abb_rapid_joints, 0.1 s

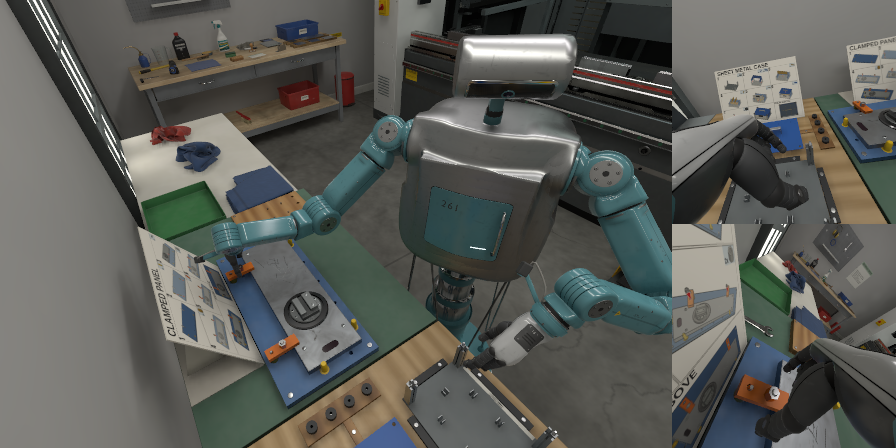R joints 43 26 18 63 -30 -115 94, 412 -595 61, 0 0 -100, -72 -70 0, 52, tips 15 2 124, 15 94 127, 6 43 74. L joints 37 41 -31 126 53 -75 53, 441 113 173, -10 -49 -87, -98 19 1, 37, tips 15 -11 124, 15 -82 126, 6 -44 74. Torso joints 365. Base. Camera 868 83 828, -64 -42 -65, -50 86 -7
T_ROB_R: MoveAbsJ [42.6,26.2,17.6,63.4,-29.9,-114.9,93.9], vmax, fine, tool0;
T_ROB_R: g_MoveTo 51.9;
T_ROB_R: Set_thumb [15.5,1.7,124.0];
T_ROB_R: Set_index [15.2,93.8,126.5];
T_ROB_R: Set_middle [6.0,43.4,74.1];
T_ROB_L: MoveAbsJ [36.8,41.4,-31.4,126.0,53.2,-75.0,53.2], vmax, fine, tool0;
T_ROB_L: g_MoveTo 37.1;
T_ROB_L: Set_thumb [15.1,-10.8,124.4];
T_ROB_L: Set_index [15.2,-82.2,125.5];
T_ROB_L: Set_middle [6.1,-43.6,74.2];
Set_torso [364.8];
Set_base [0.0,0.0,0.0];

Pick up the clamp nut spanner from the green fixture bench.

T_ROB_R: MoveAbsJ [40.5,22.5,25.3,74.1,-38.8,-115.2,82.0], vmax, fine, tool0;
T_ROB_R: g_MoveTo 39.1;
T_ROB_R: Set_thumb [16.0,13.1,110.3];
T_ROB_R: Set_index [15.2,86.7,120.3];
T_ROB_R: Set_middle [6.2,43.2,74.5];
T_ROB_L: MoveAbsJ [36.7,41.4,-31.5,126.1,53.0,-74.9,53.2], vmax, fine, tool0;
T_ROB_L: g_MoveTo 37.3;
T_ROB_L: Set_thumb [14.7,-11.0,124.4];
T_ROB_L: Set_index [16.0,-81.4,125.6];
T_ROB_L: Set_middle [6.1,-43.7,74.7];
Set_base [0.2,0.1,0.0];
